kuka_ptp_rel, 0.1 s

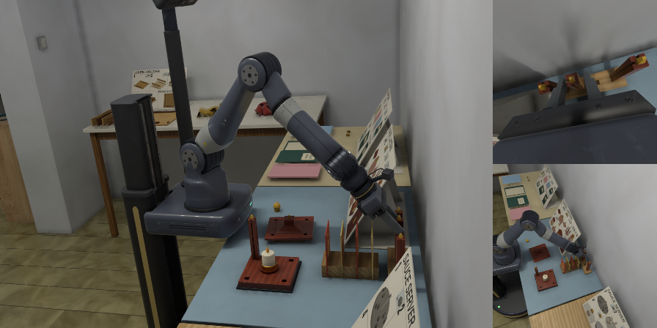R joints 18 48 83 -130 -17 -66, 665 -142 134, 64 3 -77, 5 -100 0, 35. Torso joints 528. Base. Camera 695 -1394 777, -31 89 -34, 95 30 -10

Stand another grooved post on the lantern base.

GRIP(0.3)
